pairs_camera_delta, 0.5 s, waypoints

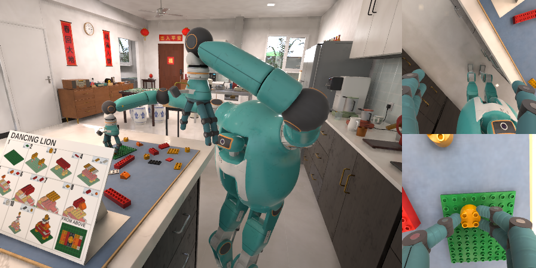R -481 86 1152, -5 94 33, -88 -20 43, 22, tips 0 -20 144, 12 19 146, -12 19 146. L -14 -6 600, -4 95 31, -57 -27 78, 126, tips 0 75 145, 12 -74 147, -12 -74 147. Base. Camera 502, 4 -95 -31

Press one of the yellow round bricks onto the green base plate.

R: position x=+0 y=+10 z=+3 grip=-15 thumb thumb_x=+0 thumb_y=+28 thumb_z=-14 index index_x=+0 index_y=-22 index_z=-9 middle middle_x=+0 middle_y=-23 middle_z=-9 | L: position x=+0 y=+0 z=+0 | base forward=+0 left=+0 turn_left=+0.0
